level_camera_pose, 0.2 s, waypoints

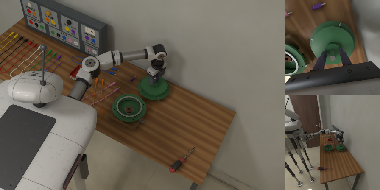R 189 1466 1279, 0 100 -1, 68 0 73, 42. Base. Camera 1569, 6 78 62, 100 -8 0
R547866570500600499568500573042 B500500500

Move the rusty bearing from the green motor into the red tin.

R547861569
